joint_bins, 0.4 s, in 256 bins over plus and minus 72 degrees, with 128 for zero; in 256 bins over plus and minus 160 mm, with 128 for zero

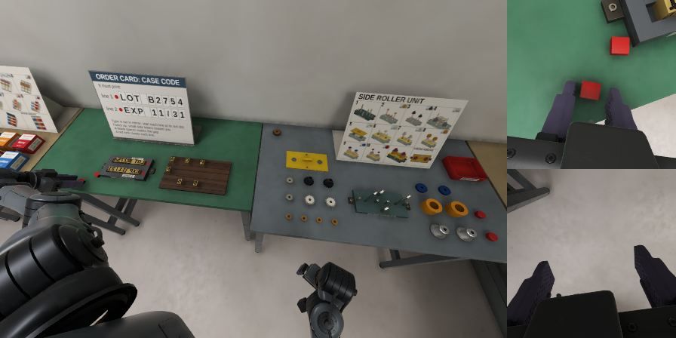R joints -1 10 -36 114 24 -109 13, 350 -100 862, 0 0 -100, 0 -100 0, 94. L joints -8 52 140 32 -23 -91 -89, -19 866 887, 53 7 -84, 12 -99 0, 37. Torso joints 487. Base. Head 42 59. Camera 211 46 1606, 39 35 -85, 67 -74 0

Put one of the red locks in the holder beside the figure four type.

128 128 128 128 128 128 128 255 126 129 128 124 130 131 127 0 128 128 128 128 128 128
